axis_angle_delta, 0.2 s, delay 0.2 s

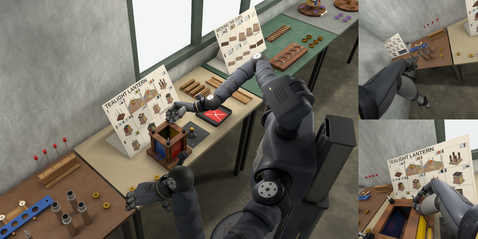R 544 -222 164, 52 65 -55, 81 -58 8, 3, tips 16 34 124, 16 59 125, 6 45 63, -10 43 56, -22 42 51. L 442 343 348, 0 0 -100, -100 0 0, 96, tips 15 12 123, 21 -106 124, 4 -106 125, -13 -107 122, -28 -104 102. Base. Camera 205 870 1287, 18 -69 -70, -97 -26 0

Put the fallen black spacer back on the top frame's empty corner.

right position: 0.0 0.0 0.0; gripper: 0.9; thumb: 0.0 -0.5 0.0; index: 0.0 0.5 0.0; middle: 0.0 0.0 0.1; ring: 0.0 0.0 0.0; little: 0.0 0.0 0.0
left position: 0.0 0.0 0.0
base: 0.0 0.0 0.0
